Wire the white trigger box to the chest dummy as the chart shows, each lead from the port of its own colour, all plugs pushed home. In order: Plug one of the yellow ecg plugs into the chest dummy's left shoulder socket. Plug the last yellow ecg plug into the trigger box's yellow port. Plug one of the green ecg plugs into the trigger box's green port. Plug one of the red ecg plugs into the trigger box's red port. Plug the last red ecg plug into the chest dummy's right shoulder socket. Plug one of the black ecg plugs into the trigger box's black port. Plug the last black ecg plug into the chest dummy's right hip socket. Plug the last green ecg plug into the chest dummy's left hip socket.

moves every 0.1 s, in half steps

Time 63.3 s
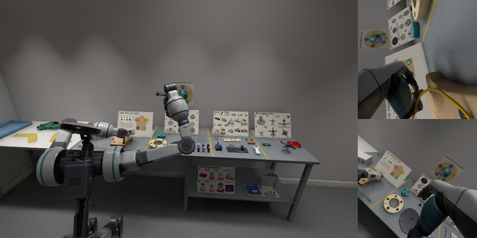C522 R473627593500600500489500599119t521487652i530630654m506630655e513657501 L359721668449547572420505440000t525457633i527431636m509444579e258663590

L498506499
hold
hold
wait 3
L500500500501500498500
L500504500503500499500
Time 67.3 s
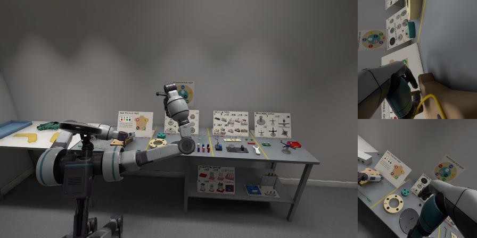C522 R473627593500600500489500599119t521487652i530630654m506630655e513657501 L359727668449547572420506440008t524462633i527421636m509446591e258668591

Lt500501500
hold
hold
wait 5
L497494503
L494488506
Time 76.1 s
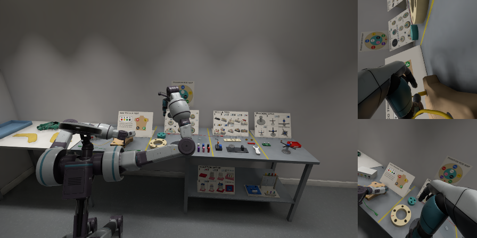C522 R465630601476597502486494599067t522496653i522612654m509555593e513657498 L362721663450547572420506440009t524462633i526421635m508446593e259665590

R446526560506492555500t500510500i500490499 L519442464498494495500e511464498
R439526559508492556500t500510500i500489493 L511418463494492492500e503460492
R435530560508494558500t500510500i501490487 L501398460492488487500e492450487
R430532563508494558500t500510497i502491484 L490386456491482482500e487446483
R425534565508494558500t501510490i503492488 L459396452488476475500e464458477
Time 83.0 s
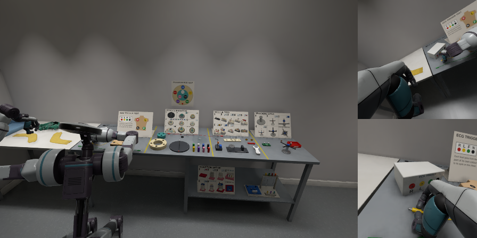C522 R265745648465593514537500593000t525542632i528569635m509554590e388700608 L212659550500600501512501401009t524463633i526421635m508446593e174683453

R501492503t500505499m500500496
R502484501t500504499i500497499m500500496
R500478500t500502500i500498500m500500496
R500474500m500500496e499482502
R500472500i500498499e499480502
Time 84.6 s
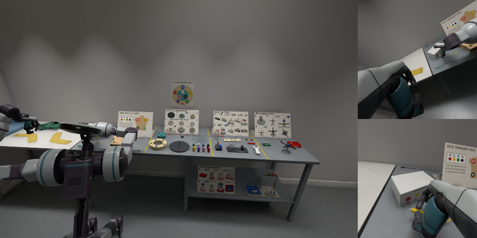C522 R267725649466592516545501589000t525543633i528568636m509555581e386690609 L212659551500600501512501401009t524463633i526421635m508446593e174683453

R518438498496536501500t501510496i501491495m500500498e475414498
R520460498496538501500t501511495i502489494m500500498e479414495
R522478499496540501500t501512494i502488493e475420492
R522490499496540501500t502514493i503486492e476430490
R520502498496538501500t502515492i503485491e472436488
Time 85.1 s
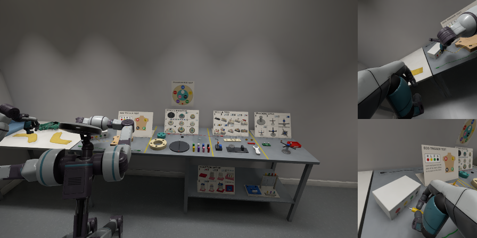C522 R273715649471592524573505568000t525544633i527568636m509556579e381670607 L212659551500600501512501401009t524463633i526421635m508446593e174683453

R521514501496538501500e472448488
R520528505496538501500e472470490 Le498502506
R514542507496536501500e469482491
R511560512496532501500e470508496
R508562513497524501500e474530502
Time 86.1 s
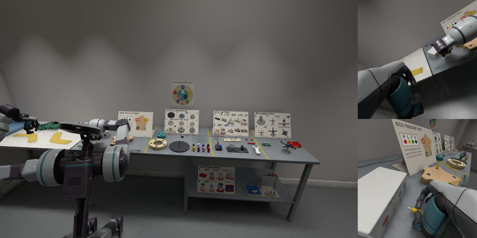C522 R278735652481593530595509531000t525544633i529568636m509556578e371669605 L212659551500600501512501401009t524463633i526421635m508446593e174684454

hold
hold
R500500500
hold
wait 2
R496500511496494499500
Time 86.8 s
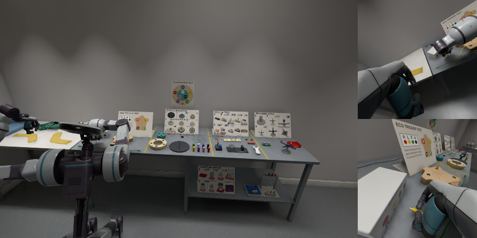C522 R278735652481593530594509532000t525544634i527568636m509556578e371669605 L212659551500600501512501401009t524463633i526421635m508446593e174684454

R493500525492490497500
R491500533491488497500
R489500532491488495500t501508496
R490500528494490498500m500499501
R490500524t502510495i502491495
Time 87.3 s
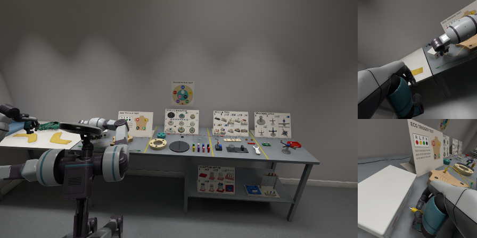C522 R276735660482596521591509540000t525544634i527568636m509556578e368670605 L212659551500600501512501401009t524463633i526421635m508446593e174684454

Rt502511494i502490494
R499500504t501507496i501493496m500500499
hold
hold
Ri501494497
hold
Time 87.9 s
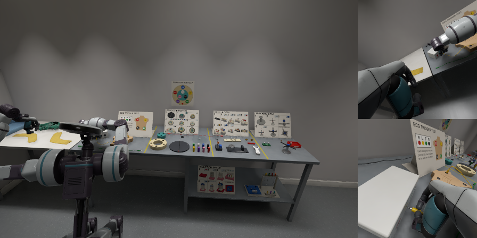C522 R275735661481596521591509541000t525543633i527568636m509556578e367670605 L212659551500600501512501401009t524463633i526421635m508446593e174684454

hold
R497500501
R497500503e496512501
R495500507e496518501
R496502511e491520501
R496500511
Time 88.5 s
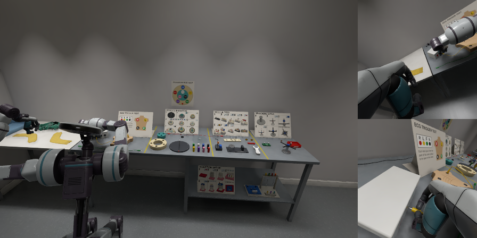C522 R274735663481596521591509541000t525543633i527568636m509556578e366673605 L212659551500600501512501401009t524463633i526421635m508446593e174684454

R497500508
hold
R499500502t502509496i502492496m500500501
Rt502508496i502493496
Ri501493496
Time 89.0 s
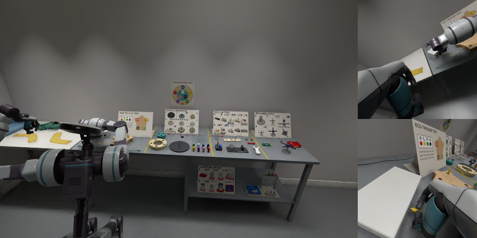C522 R274735664481596521591509541000t525544633i528568636m509556578e365674605 L212659550500600501512501401009t524463633i526421635m508446593e174684454

Rt502510495i501491495
Rt502511494i501490494
Rt502513494i502489494
Rt503514493i503487493
Rt503516492i503486492
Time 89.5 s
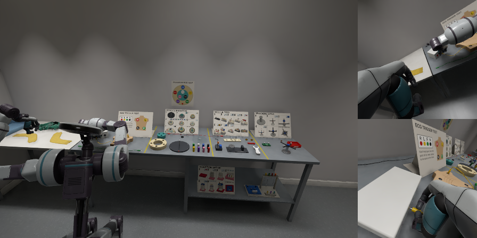C522 R274735664481596521591509541000t525544633i529568636m509556579e365674605 L212659550500600501512501401009t524463633i526421635m508446593e174684454

R497500508i502485491
R492500510i500484490
R494502513t503513493i502486491
R495502515t503515492i503485490
R492500518i500484489
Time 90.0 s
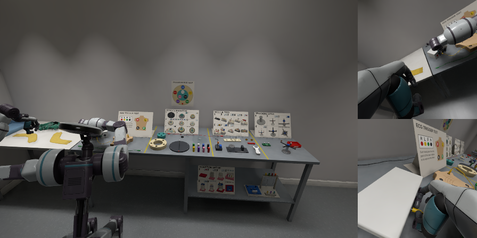C522 R273735665481596521591509540000t524544633i535569638m509556579e364674604 L212658550500600501512501401009t524463633i526421635m508446593e174684454

R489500519t502515492i495485489
Rt504514493
hold
R499502502
R500502500
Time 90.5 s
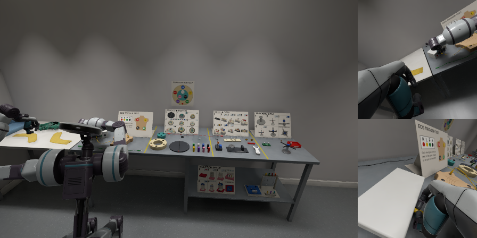C522 R272735667481596521591509541000t523545633i528569637m509556579e362674604 L212659550500600501512501401009t524463633i526421635m508446593e174684454

hold
R500502500
Rt502514493i503484490
Rt502512494i503486491
Rt501508496i502489493m500500499
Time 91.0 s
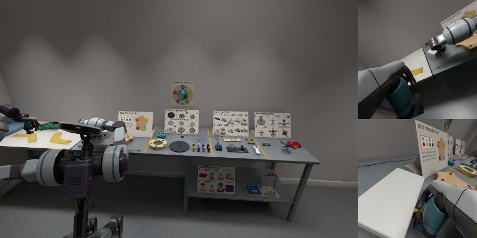C522 R272735667481596521591509541000t523544633i527569637m509556579e362674604 L212659551500600501512501401009t524463633i526421635m508446593e174684454

Rt501507497i502491495
Rt500505498i501494496
Rt500502499i500498499m500500501
Rt500500499i500501500m500500501
Rt500499500
Rt500499500i500501500
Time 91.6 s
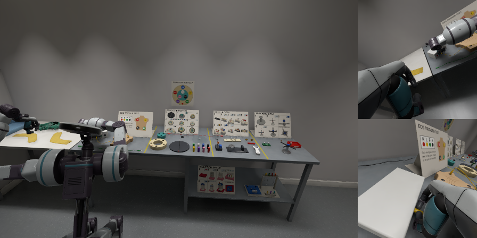C522 R272735667481596521591509541000t523543633i527570636m509556579e362674604 L212659550500600501512501401009t524463633i526421635m508446593e174684454

Rt500499500i500501500
Rt500496500i499504500
Rt501492500i499509499m500499504
Rt501492500i499510499m500500507
Rt501496500i499506499m500500507
Rt501501501m500500507
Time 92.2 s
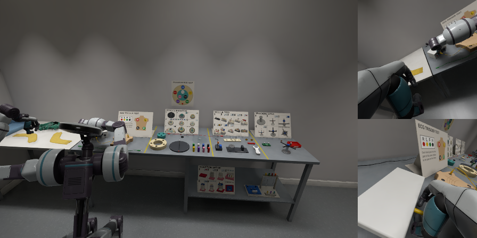C522 R272735667481596521591509541012t524535633i526580635m509555586e362674604 L212659551500600501512501401009t524463633i526421635m508446593e174684454

Ri500499500m500499506
Rt500502500i500499500m500499505
Rm500500503
hold
Rm500500501
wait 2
R503508492
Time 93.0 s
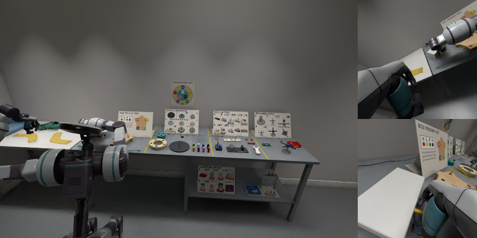C522 R272735667481596521591509541009t524537633i526579635m509554593e362674604 L212659551500600501512501401009t524463633i526421635m508446593e174684454

R505514485
R505512487
hold
hold
L500500500
Rt500501500i500498500
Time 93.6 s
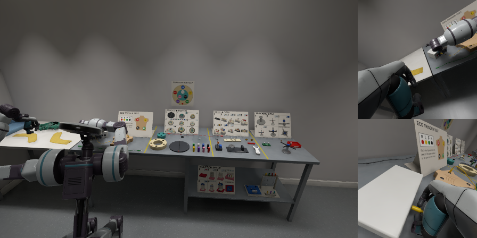C522 R273737665481596521591509541009t524537633i526579635m509554593e364676604 L212659551500600501512501401009t524463633i526421635m508446593e174684454

Rt500504500i500495500
hold
Rt500504500i501495500
Ri501495500
Rt500498500i500495500
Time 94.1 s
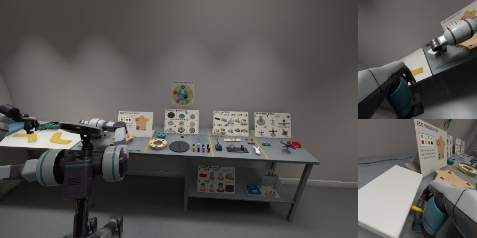C522 R273737665481596521591509541001t524542633i527572636m509554593e364676604 L212659551500600501512501401009t524463633i526421635m508446593e174684454

Rt500497500i500495500
Rt500503499i500498499
Rt501510496i501494495m500500497
Rt502515494i503489493m500499496
Rt502514494i503488493m500500496
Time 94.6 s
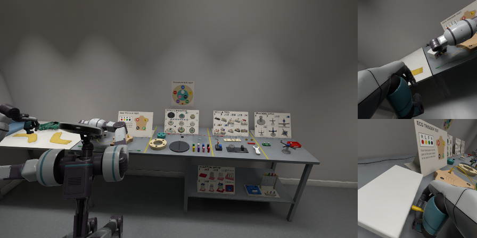C522 R273737665481596521591509541000t524544632i529570634m509554589e364676604 L212659551500600501512501401009t524463633i526421635m508446593e174684454

Rt502514494i502487493m500500496
Ri501486493m500500496
Rm500500496
Rm500500496
hold
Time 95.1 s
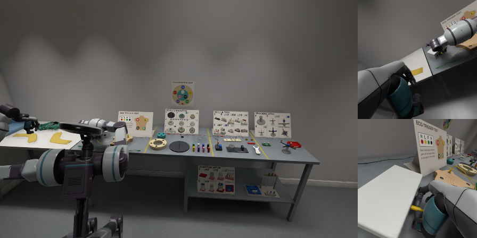C522 R273737665481596521591509540000t525544633i535569635m509554583e364676604 L212659551500600501512501401009t524463633i526421635m508446593e174684454

Rm500500496
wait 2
Rt502513493m500502498
R497498503
R496498505
R495498509
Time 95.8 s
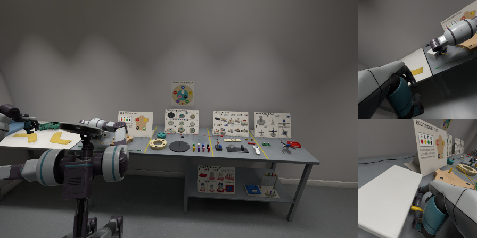C522 R273737665481596521591509540000t525544632i535569635m509556578e364676604 L212659550500600501512501401009t524463633i526421635m508446593e174684454

R492498510
R492498510t504513494
R494500513
R494500513i496486492
hold
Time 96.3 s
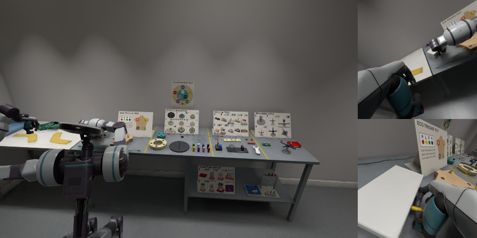C522 R272737666481596522591509540000t524544632i532569635m509556578e363676604 L212658550500600501512501401009t524463633i526421635m508446593e174684454

hold
R502500501t506514494i502489494
R505500498
hold
hold
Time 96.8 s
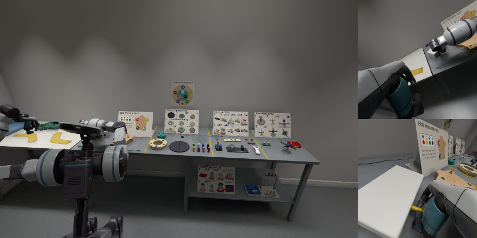C522 R272737666481596521591509541000t525543632i527569635m509556578e363676604 L212659551500600501512501401009t524463633i526421635m508446593e174684454

hold
R500502500
R498504499
R497502501
R499502504
R498500506
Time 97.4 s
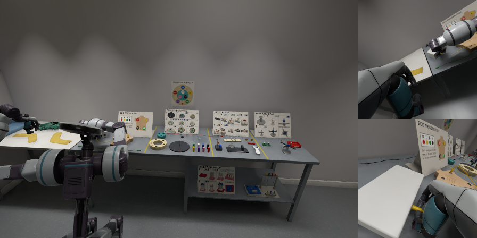C522 R272737666481596521591509541000t525543632i527569635m509556578e362676604 L212659550500600501512501401009t524463633i526421635m508446593e174684454

hold
R497502508
R497502508e494494498
hold
hold
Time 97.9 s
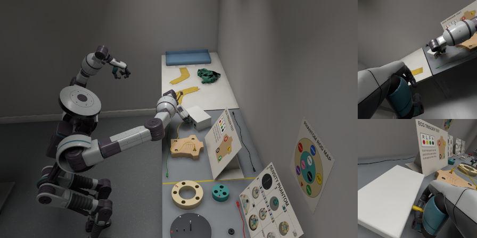C536 R500836695519596522552509415000t525543632i527569635m509556578e448774597 L377757739501600500403501476009t524463633i526421635m508446593e277783765

R505502503500500500500
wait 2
R504502502t502507497i501494497
Rt499500500i500499500
Rt500499500i500501500
R502502501
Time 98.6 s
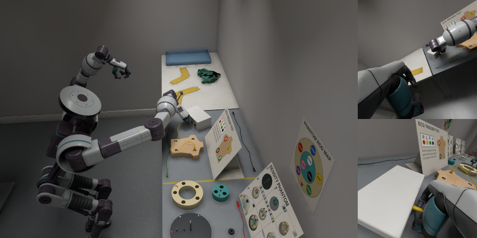C536 R500836695519596522552509415001t524542632i527571635m509556578e448774597 L377757739501600500403501476009t524463633i526421635m508446593e277783765

Rt501500500
Rt501499500i500501500
Rt500495501i499505500m500500501
Rt500492502i499510500m500499506
Rt500494500i499507500m500500507
Rt500499500m500500507
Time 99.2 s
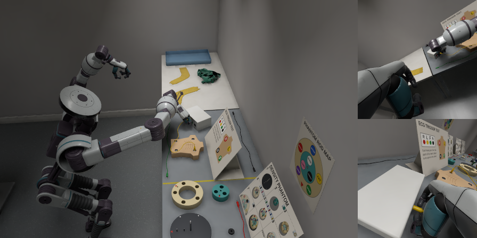C536 R500836695519596522552509415012t525535634i526579635m509555584e448774597 L377757739501600500403501476009t524463633i526421635m508446593e277783765

Rt500502500m500500507
Rm500499506
Rm500499505
Rt500501500
hold
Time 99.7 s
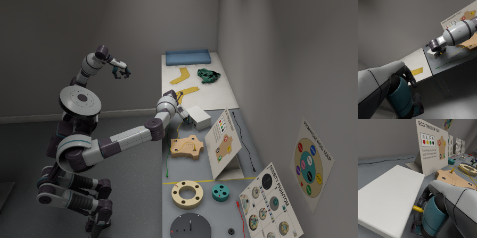C536 R500836695519596522552509415010t524537634i526579635m509554593e448774597 L377757739501600500403501476009t524463633i526421635m508446593e277783765

hold
R495480496
R493460492
R490450488
R487452491500496500500e503468486
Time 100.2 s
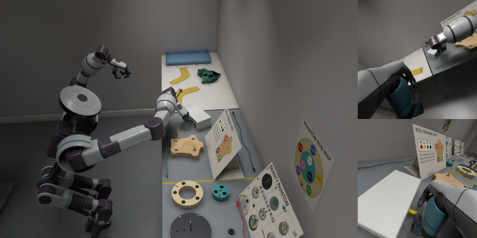C536 R498828693519596522552509415009t525537633i526579635m509554593e449771595 L377757739501600500403501476009t524463633i526421635m508446593e277783765

R480446499499488497500
R471446508499480497500
R458462517502466496500
R449480526503456495500e509478464
R446492529503450495500e509482469
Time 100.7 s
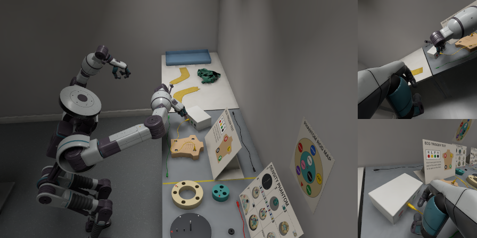C536 R488818698516595528574507433009t525537633i526579635m509554593e450763589 L377757739501600500403501476009t524463633i526421635m508446593e277783765

R445496531501448494500e509490469
R445500531503448495500e510496467
R444506533503450495500e510502467
R445514531503450495500e509506473
R447528530503450495500e511518474
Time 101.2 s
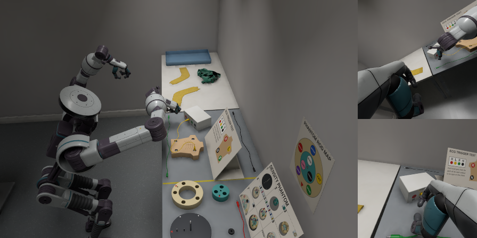C536 R472819706507594534597502475009t525537633i526579635m509554593e452761581 L377757739501600500403501476009t524463633i526421635m508446593e277783765

R453538528504456497500e511526478
R460548523504462497500e510528480
R474548516503472499500
R486538511503484499500
R491526505502492501500
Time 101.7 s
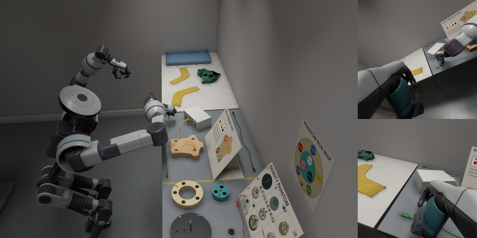C536 R464830711500593537600500501009t525537633i526579635m509554593e454768578 L377757739501600500403501476009t524463633i526421635m508446593e276782765

hold
hold
hold
hold
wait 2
R501516516
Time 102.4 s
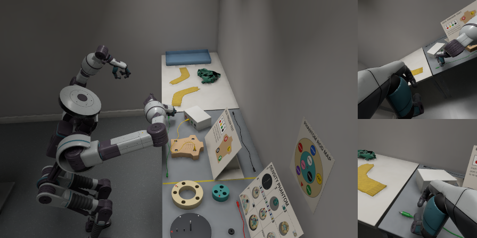C536 R464830711499593537600500502009t525537633i526579635m509554593e455769578 L377757739501600500403501476009t524463633i526421635m508446593e276782765

R503532530501502498500
R502542537e491520540
R505538531e492516534
R501532521
R500526509
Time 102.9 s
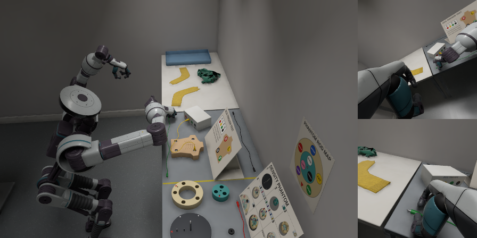C536 R464840719500593537600500501009t525537633i526579635m509554593e453774586 L377757740501600500403501476009t524463633i526421635m508446593e277783765

R500522504
R500522504
R501514503
hold
Rt499499501
hold
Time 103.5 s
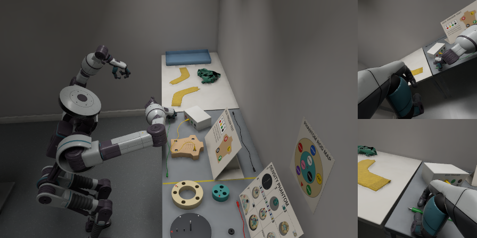C536 R464843720500593538600500501009t525538632i526579635m509554593e453777586 L377757739501600500403501476009t524463633i526421635m508446593e277782765

Ri500498500
Rt500503501i501495500
hold
Rt500503501i501495500
R502510501t499503500i500495500
Ri500495500
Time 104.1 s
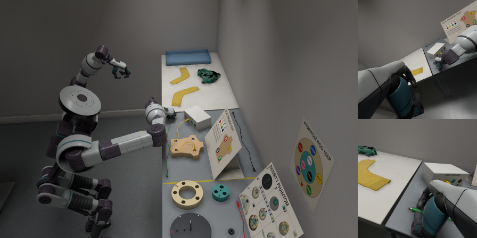C536 R464843720500593538600500501003t525540633i527573635m509554593e453777586 L377757739501600500403501476009t524463633i526421635m508446593e277782765

Rt499503501i500495500
Rt499503501i500495500
Rt499499501i500500499
Rt500501499i501499498m500500499
R502508501t500503498i501497497m500499496
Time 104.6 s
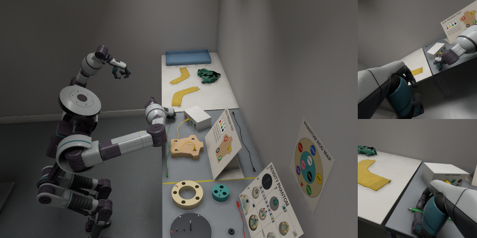C536 R464843720500593538600500501000t525541632i527569635m509554593e453777586 L377757739501600500403501476009t524463633i526421635m508446593e277782765

R502502501t500504499i501496498
R503496499t500505499m500500496
R503486499i500496499m500500496e499488502
R500480500t500503500i500497500m500500496e498482504
R497474501t500501500i500498500m500500496
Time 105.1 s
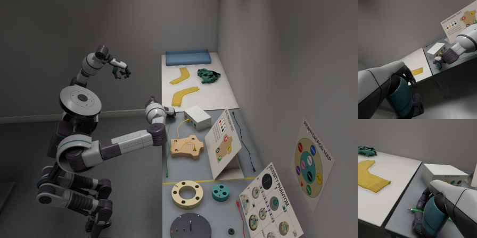C536 R464841720500593537600500501000t524542632i527568635m509554586e453775586 L377757739501600500403501476009t524463633i526421635m508446593e277783765

R498470499
R500470500m500501498
R500474500t500503499i500497499m500501500
R500484500
hold
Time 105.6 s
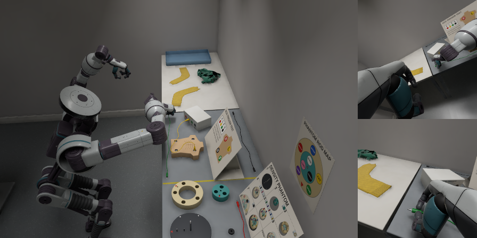C536 R464834720500593538600499501000t524542633i527568636m509555583e453772586 L377757739501600500403501476009t524463633i526421635m508446593e277783765

hold
hold
R504474491500506500500t501504499i501497498e498482499
R511448483501514503500t501506498i501495497e498464490
R518430469502524505500t501508497i501493496m500500498e498460490
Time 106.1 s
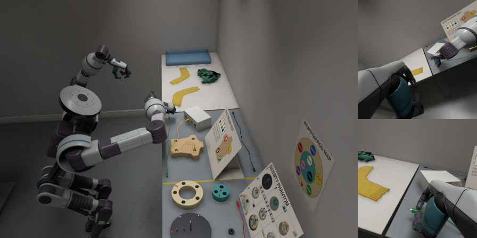C536 R465828718502592538600500496000t524543633i527568636m509555583e452768585 L377757740501600500403501476009t524463633i526421635m508446593e277782765

R521432457504532506500t501507497m500501497e499466484 Le499498497
R526442452504536506500t501508497i501492496e500470482
R529460450503538508500t502510496i502490495m500501498e501480485
R526476451503538508500t501511495i502489494m500500498e502490487
R526484451503538508500t502513494i503488493e502494492
